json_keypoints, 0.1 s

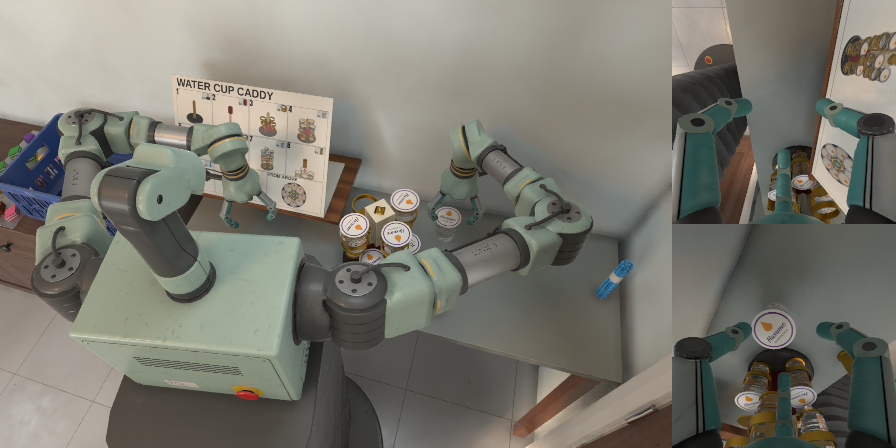R 477 -410 923, -1 1 -100, -100 8 1, 82, tips 0 -49 147, 43 25 147, -42 25 147. L 405 87 967, 0 0 -100, 94 33 0, 82, tips 0 49 146, 42 -24 146, -43 -25 146. Base. Camera -232 -266 1859, 56 13 -82, 12 -99 -7
{"right": {"points": [477.5, -410.9, 1042.8, 527.4, -413.5, 922.4, 425.6, -405.6, 923.3], "thumb": [0.0, -48.9, 146.9], "index": [42.6, 24.7, 147.0], "middle": [-42.3, 24.7, 147.0]}, "left": {"points": [405.0, 86.9, 1086.6, 453.1, 103.9, 966.7, 357.2, 70.0, 966.5], "thumb": [0.0, 48.9, 146.4], "index": [42.0, -24.3, 146.1], "middle": [-42.6, -24.6, 146.2]}, "base": [0.0, 0.0, 0.000]}

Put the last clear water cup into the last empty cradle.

{"right": {"points": [491.1, -404.4, 1019.3, 542.2, -407.4, 899.2, 439.8, -399.6, 899.4], "thumb": [0.0, -49.1, 146.9], "index": [42.9, 24.9, 147.0], "middle": [-42.6, 24.9, 147.0]}, "left": {"points": [404.4, 86.7, 1086.9, 452.8, 103.8, 967.0, 356.5, 69.8, 966.8], "thumb": [0.0, 48.5, 146.4], "index": [42.2, -24.4, 146.2], "middle": [-42.9, -24.8, 146.2]}, "base": [-0.2, 0.1, 0.000]}
